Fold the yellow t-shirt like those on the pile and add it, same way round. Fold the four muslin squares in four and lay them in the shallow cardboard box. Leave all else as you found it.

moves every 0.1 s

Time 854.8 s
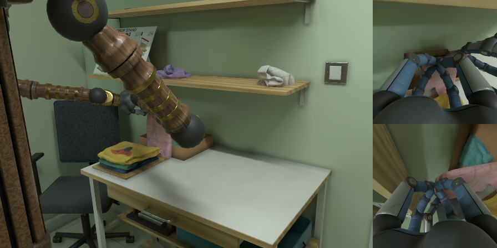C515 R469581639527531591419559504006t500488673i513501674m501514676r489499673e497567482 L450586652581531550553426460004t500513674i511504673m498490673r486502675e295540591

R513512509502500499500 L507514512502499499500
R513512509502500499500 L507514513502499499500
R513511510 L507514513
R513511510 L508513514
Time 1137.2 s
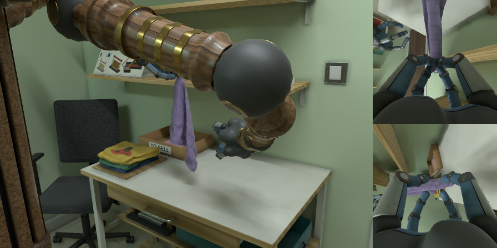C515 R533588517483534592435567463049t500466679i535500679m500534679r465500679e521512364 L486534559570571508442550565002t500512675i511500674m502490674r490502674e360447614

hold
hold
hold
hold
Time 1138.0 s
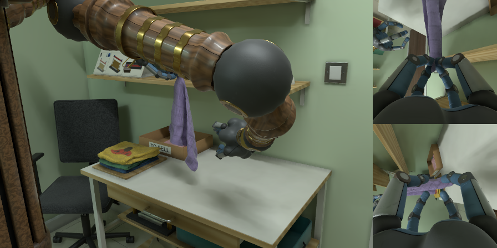C515 R533588517483534592435567463049t500466679i535500679m500534679r465500679e521512364 L486534559570571508442550565002t500512675i511500674m502490674r490502674e360447614

hold
hold
hold
hold
hold
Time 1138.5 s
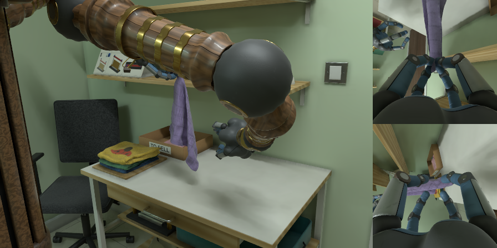C515 R533588517483534592435567463049t500466679i535500679m500534679r465500679e521512364 L486534559570571508442550565002t500512675i511500674m502490674r490502674e360447614

hold
hold
hold
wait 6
L498499501 B499499500
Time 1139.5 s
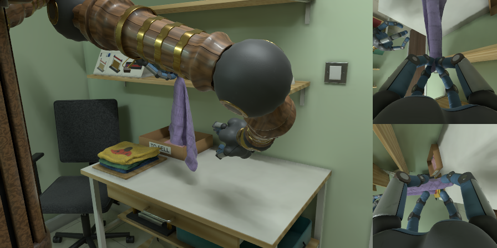C515 R533588517483534592435567463049t500466679i535500679m500534679r465500679e521512364 L486534559570571508442550565002t500512675i511500674m502490674r490502674e360447614

L498499503 B498498500
L498499504 B497497500
L497499504 B496496500
L497499506 B495495500
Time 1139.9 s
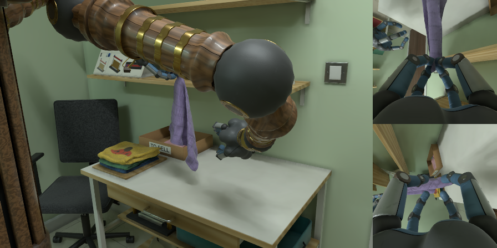C515 R533588516483534592435567463049t500466679i535500679m500534679r465500679e522512362 L486534559570571508442550565002t500512675i511500674m502490674r490502674e359447613

L497499507 B495494500
L497499508 B494494500
L497500510 B494493500
L497499511 B493492500
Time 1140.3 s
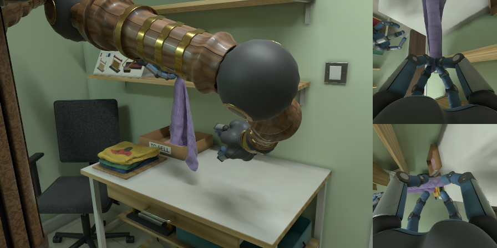C515 R533588512483534592435567463049t500466679i535500679m500534679r465500679e522512359 L486534559570571508442550565002t500512675i511500674m502490674r490502674e357446609

L497499511 B492492500
L497499511 B491492500
L496499512 B491491500
L496499513 B491490500
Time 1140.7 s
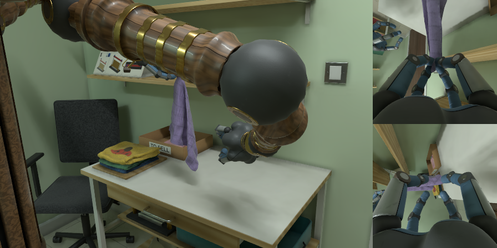C515 R534588506483534592435567463049t500466679i535500679m500534679r465500679e523512353 L486534559570571508442550565002t500512675i511500674m502490674r490502674e354446604

L496499514 B490489500
L496499515 B490489500
L496499515e492494498 B489489500
L496499515 B489488500
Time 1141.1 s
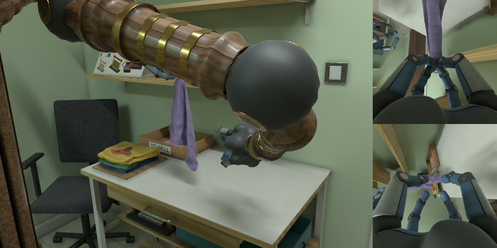C515 R535588500483534592435567463049t500466679i535500679m500534679r465500679e524512347 L486534559570571508442550565002t500512675i511500674m502490674r490502674e350444597

L496499516 B489488500
L496499516 B489488500
L496500516 B489488500
L496499516 B489488500
